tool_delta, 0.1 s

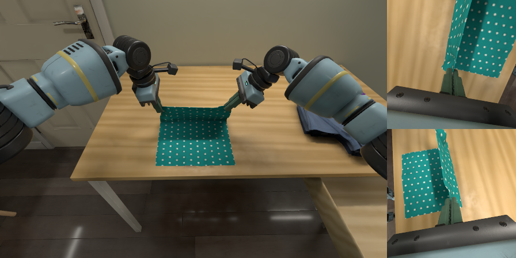R 120 391 470, -54 83 11, -1 -14 99, 2. L -118 392 463, 16 98 14, 2 14 -99, 2. Base. Head 0 47. Camera 1282, 0 73 68, 100 0 0

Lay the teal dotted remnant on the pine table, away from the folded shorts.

R492492511492496496499 L498507513508498502499 E500499
